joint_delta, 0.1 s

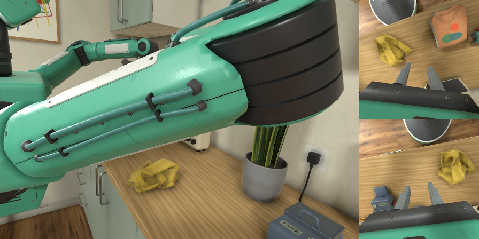R joints 126 46 -99 118 -61 93 -109, 451 -180 268, 0 0 -100, 0 100 0, 42. L joints 125 44 -103 104 119 -95 31, 524 201 285, -3 -2 -100, 47 88 -3, 42. Torso joints 580. Camera 135 -647 436, 55 80 -25, 83 -55 8

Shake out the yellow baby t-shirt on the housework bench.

R488491497509489483514500 L477503513514490510424500
